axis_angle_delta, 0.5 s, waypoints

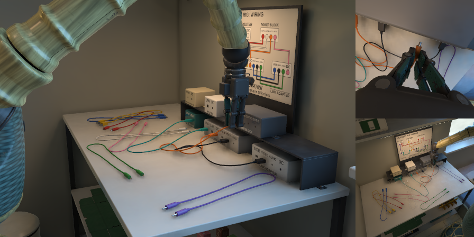R 806 -185 140, 1 0 -100, -21 -98 0, 10. Camera -18 -1038 464, 56 79 -26, 82 -58 -1

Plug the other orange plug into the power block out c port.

position: 1.8 -0.6 0.0; rotation: -0.59 -0.75 -0.30 0.1; gripper: 0.0
